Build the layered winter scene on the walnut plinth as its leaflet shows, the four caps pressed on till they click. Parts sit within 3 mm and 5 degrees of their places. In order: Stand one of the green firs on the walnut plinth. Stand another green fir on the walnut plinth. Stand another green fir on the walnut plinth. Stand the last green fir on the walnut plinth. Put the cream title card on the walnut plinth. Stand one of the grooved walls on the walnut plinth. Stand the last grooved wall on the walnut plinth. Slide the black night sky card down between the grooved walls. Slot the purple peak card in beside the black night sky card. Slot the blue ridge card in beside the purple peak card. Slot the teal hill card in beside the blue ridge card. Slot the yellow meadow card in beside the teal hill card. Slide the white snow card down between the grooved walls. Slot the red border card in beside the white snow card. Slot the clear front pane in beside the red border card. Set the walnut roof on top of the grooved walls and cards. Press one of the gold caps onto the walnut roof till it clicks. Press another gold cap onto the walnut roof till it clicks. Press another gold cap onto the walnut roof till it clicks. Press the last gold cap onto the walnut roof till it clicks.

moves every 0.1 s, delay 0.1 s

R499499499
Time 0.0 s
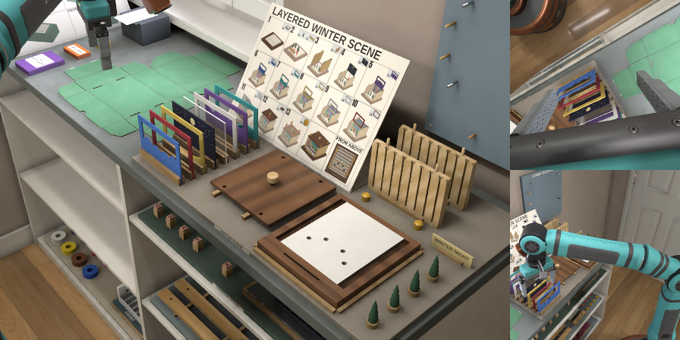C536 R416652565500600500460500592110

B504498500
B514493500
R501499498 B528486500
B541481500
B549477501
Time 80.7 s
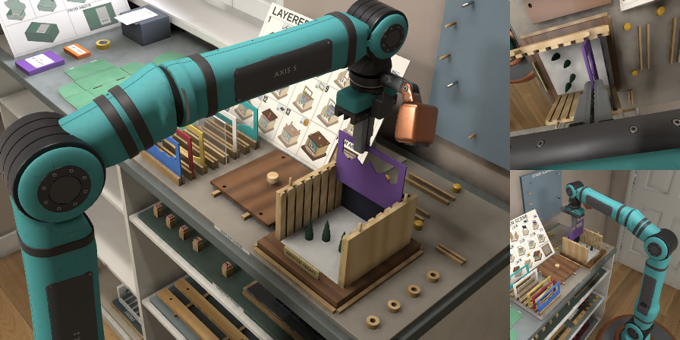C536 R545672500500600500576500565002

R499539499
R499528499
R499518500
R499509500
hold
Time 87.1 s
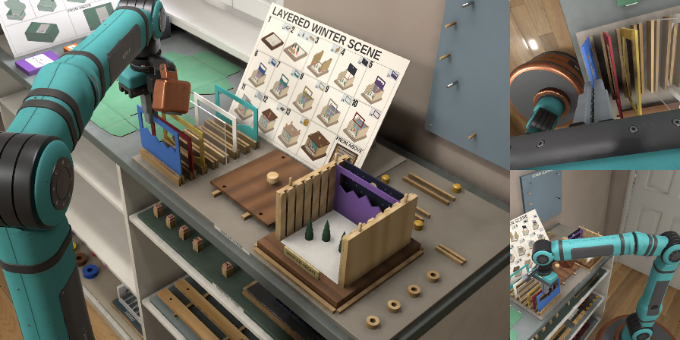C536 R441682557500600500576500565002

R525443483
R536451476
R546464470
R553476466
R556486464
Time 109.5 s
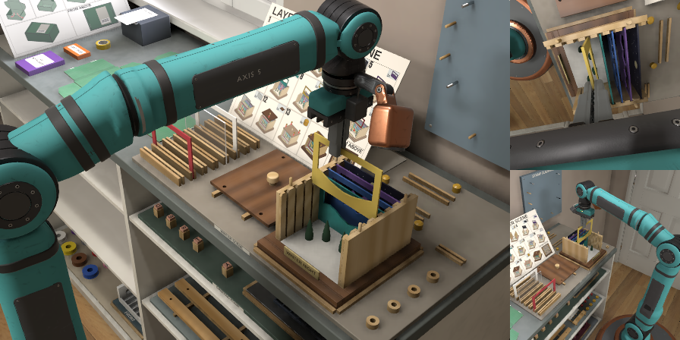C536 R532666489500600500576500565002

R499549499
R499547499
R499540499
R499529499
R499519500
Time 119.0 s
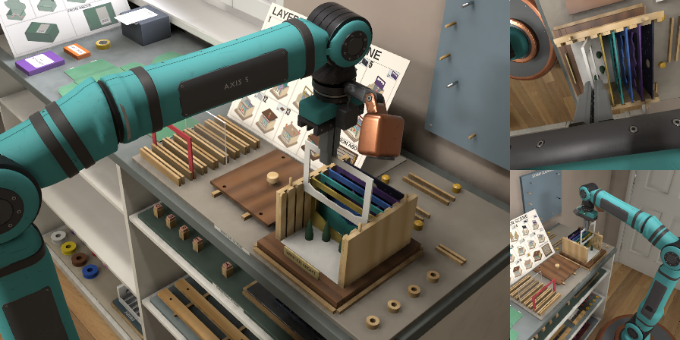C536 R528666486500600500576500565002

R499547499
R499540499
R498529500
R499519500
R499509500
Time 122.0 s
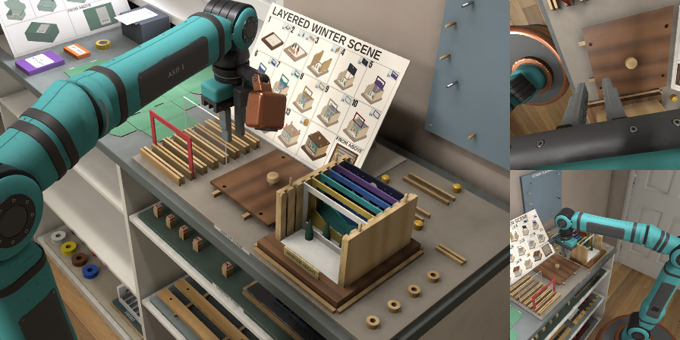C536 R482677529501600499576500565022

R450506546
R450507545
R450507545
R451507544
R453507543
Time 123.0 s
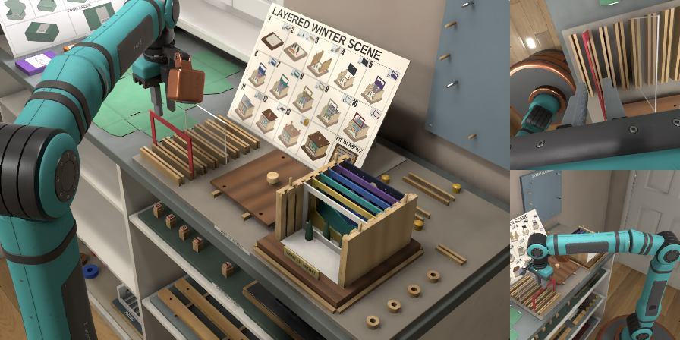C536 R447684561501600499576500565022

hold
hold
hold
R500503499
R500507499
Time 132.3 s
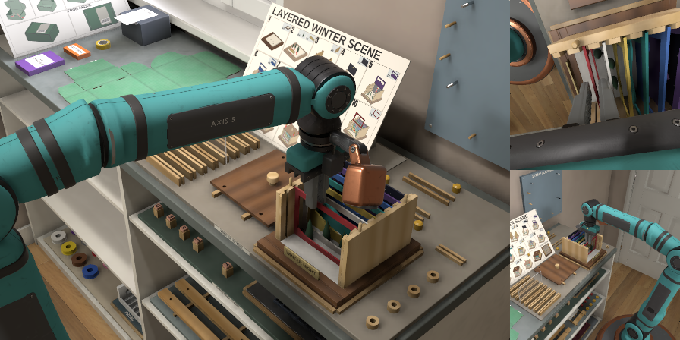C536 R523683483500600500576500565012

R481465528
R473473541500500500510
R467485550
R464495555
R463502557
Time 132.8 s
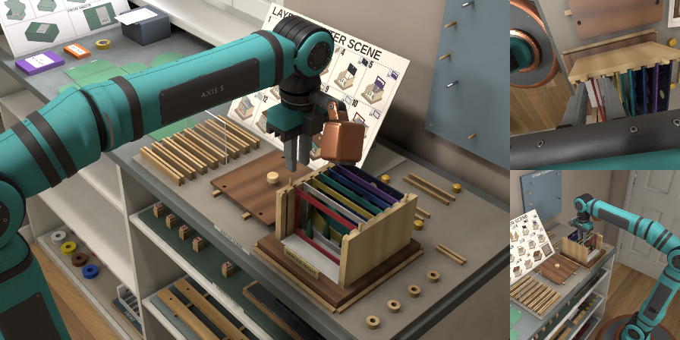C536 R513673500501600499576500565022

R463506557
R463507557
R463507556
R463507557501499501500
R463507557
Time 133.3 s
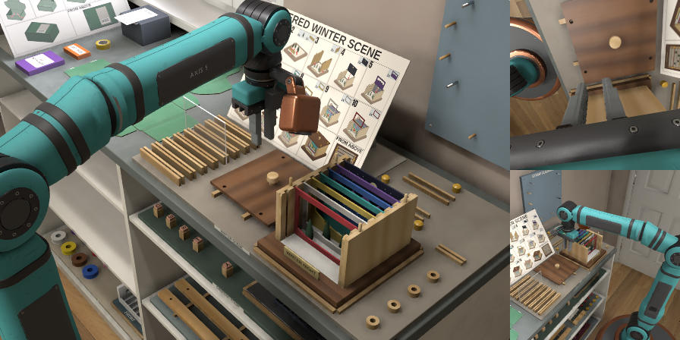C536 R499676522501600499576500565022

R463506557
R463507556
R463507556
R462507557
R462507557
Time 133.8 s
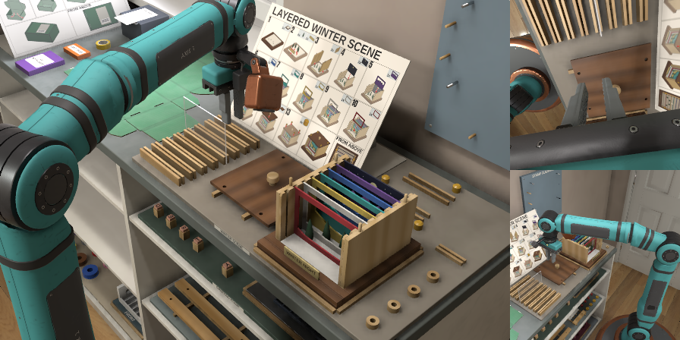C536 R482679549500600499576500565022

R463507556
R465507554
R467507550
R472507543
R478508533
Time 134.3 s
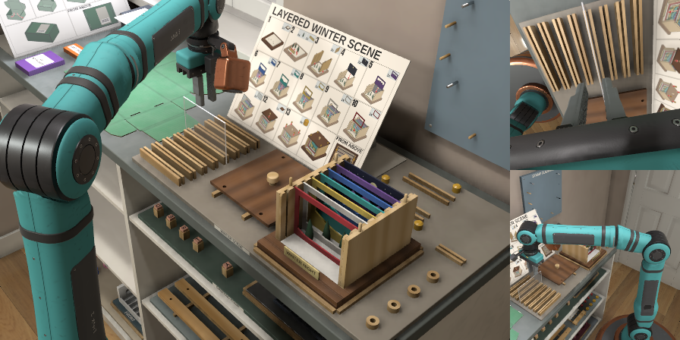C536 R468682570500600499576500565022

R486508520
R492509510
R497506503
hold
hold
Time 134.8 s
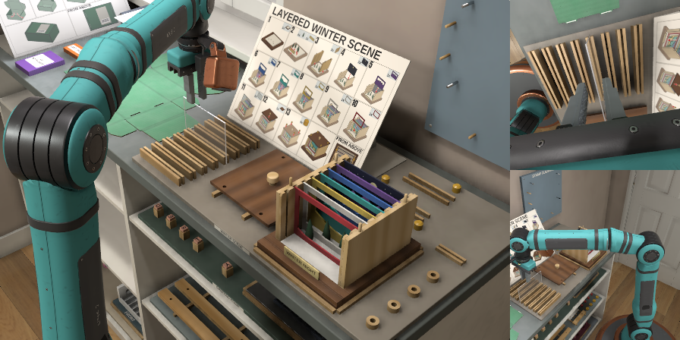C536 R464686578500600500576500565022

hold
R500506499
R500514499
R500519499
R500518498
R500512498
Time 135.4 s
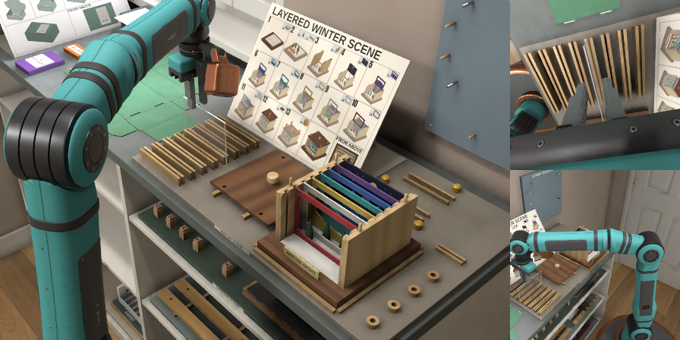C536 R464691578500600500576500565022

hold
hold
R499499499
R499499499500500500478
hold
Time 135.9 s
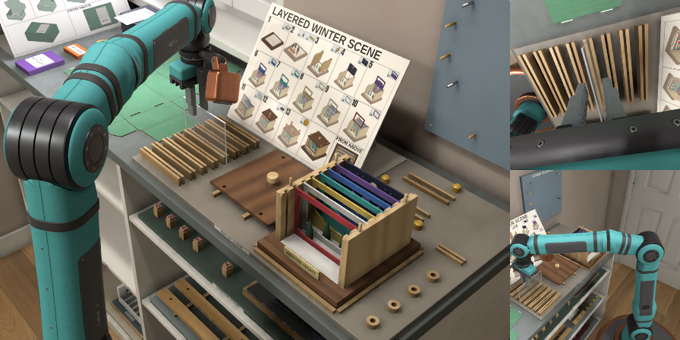C536 R464693578500600500576500565020

hold
hold
R500495498
R500489498
R500481498
R500476497
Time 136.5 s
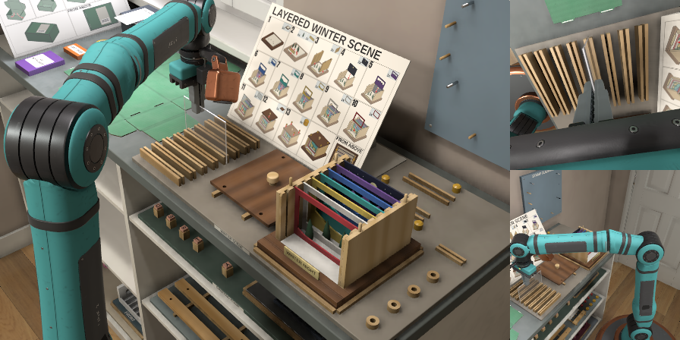C536 R464692577500600500576500565002

R504474490
R511474479
R518473466
R524472454
R529473447
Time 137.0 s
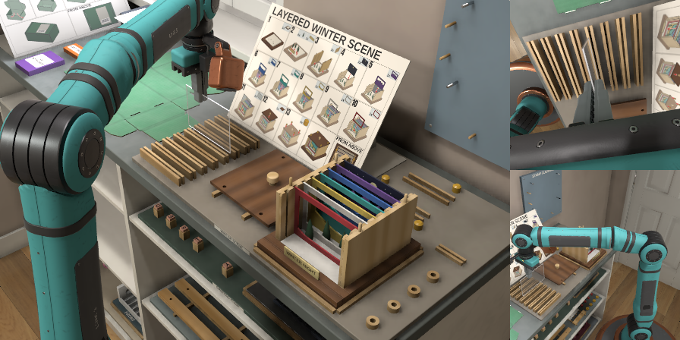C536 R467682572500600500576500565002

R531473443
R531474443
R531474443500500499500
R531474442
R531474442
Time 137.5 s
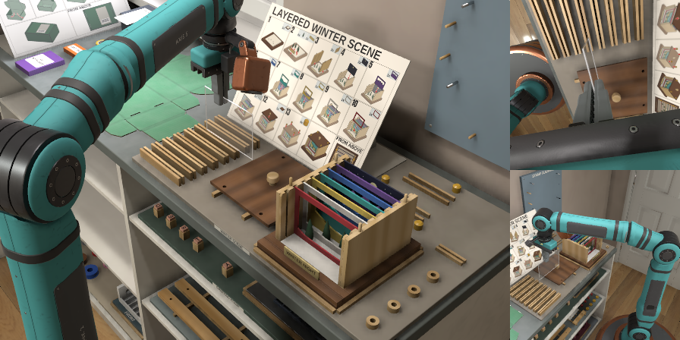C536 R482670546499600501576500565002

R531474442
R532474442
R532474442
R532475442
R531475442
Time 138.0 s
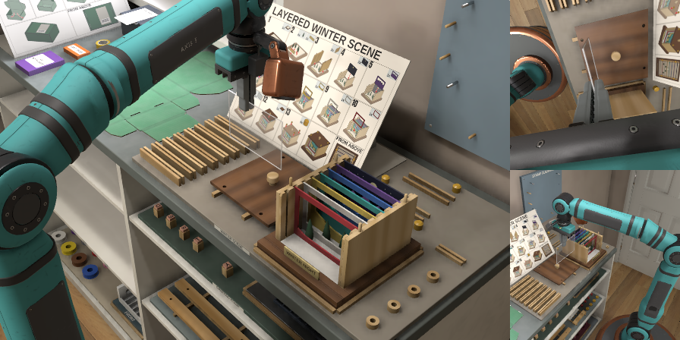C536 R495659522499600501576500565002

R531474443
R532474443
R532475442
R532479442
R531484442
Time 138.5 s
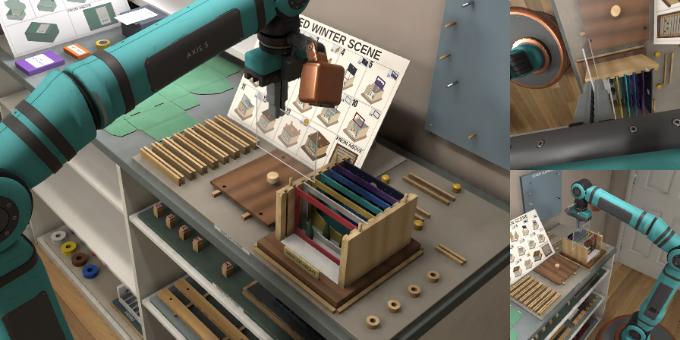C536 R508650500499600501576500565002

R528495449
R522509459
R515519473
R508521485
R503515494
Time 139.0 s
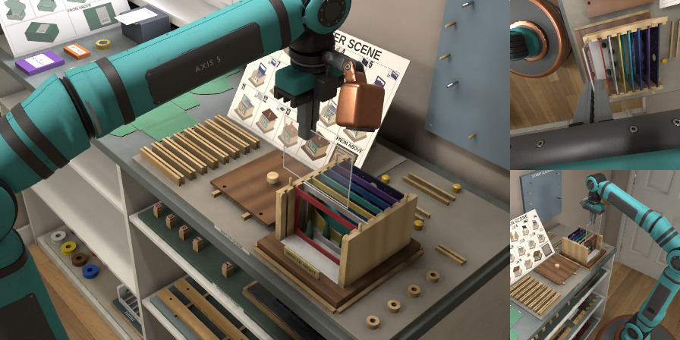C536 R519649480500600501576500565002

R500508498
hold
hold
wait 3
R499500500
R499502500
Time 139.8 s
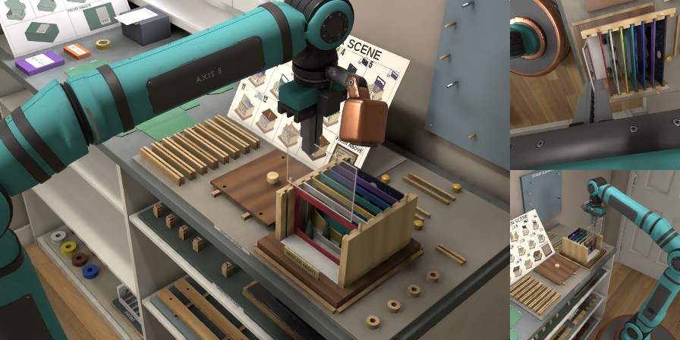C536 R520654479500600500576500565002

R499505500
R499506499
R499506499
R499505499
R499506500
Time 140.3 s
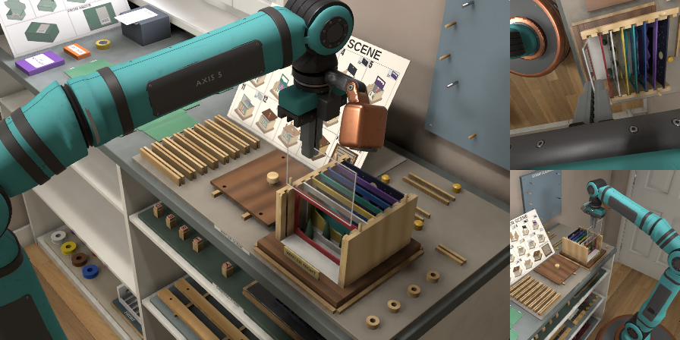C536 R520656479500600500576500565002

R499506500
R499506500
R499506499
R498506499
R499506500
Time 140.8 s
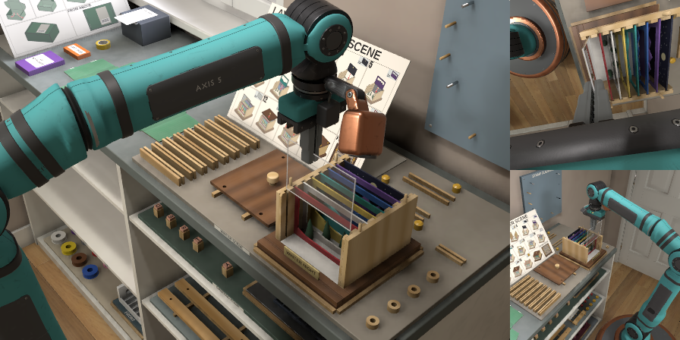C536 R520659479500600500576500565002

R499506500
R499506500
R499505499
hold
hold
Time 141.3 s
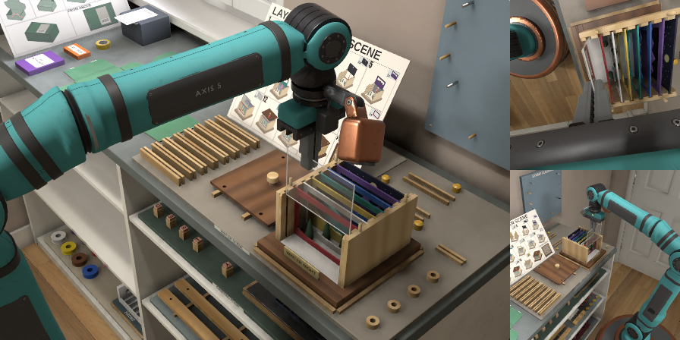C536 R520662479500600500576500565002

hold
R499504500
R499511500
R499523500
R499533499
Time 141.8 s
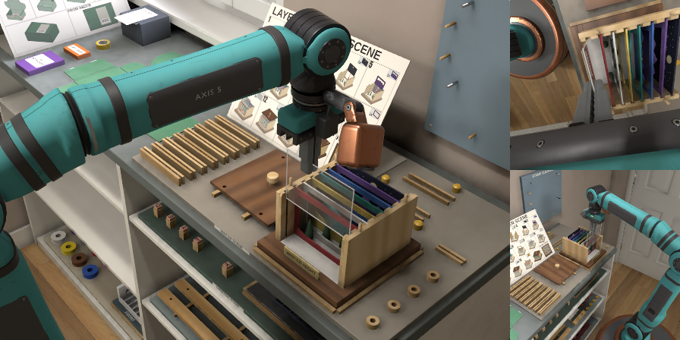C536 R520666479500600500576500565002

R499541499
R499543499
R499539499
R499532499
R499523500
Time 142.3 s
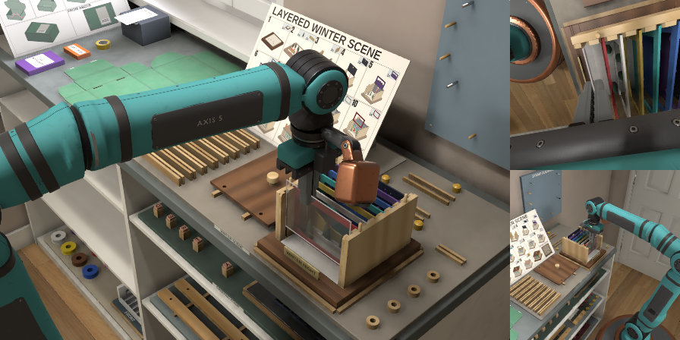C536 R520683479500600500576500565002

R499515500
hold
R499502499
hold
hold
R499499500500500500510
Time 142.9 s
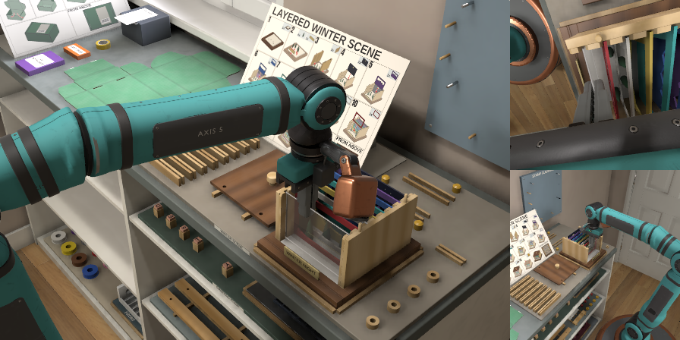C536 R520688479500600500576500565002

hold
hold
hold
R499495499
R499489499
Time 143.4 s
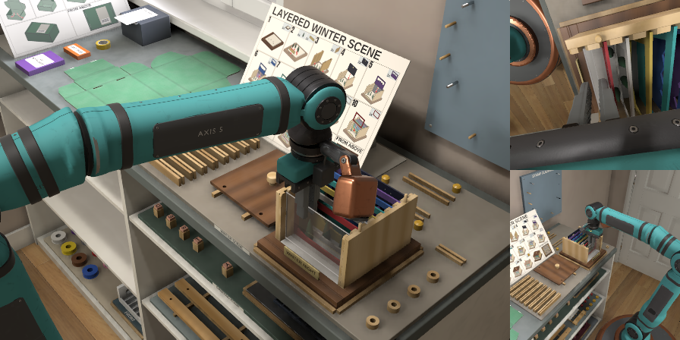C536 R520688479500600500576500565012

R499477501500501500500
R498464504500503500500
R496459511500506500500
R494462519500511500500
R492475527500515500538
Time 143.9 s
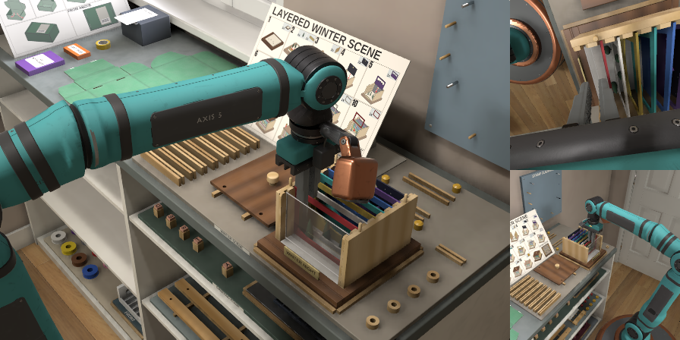C536 R519676481500600500579500562012

R491491535500519500500
R490505539500522500500
R489513542500523501500
R488518542501524501500
R488520542501524501500
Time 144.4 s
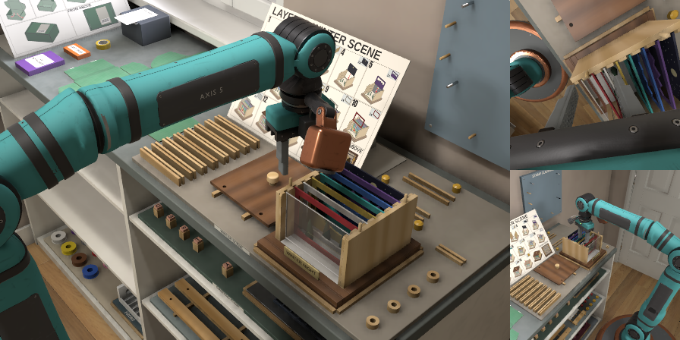C536 R515674497500600500594500535050

R488520542501524500500
R488520542501523500500
R488520542501523500500
R488521542501523501500
R488522541500524501500
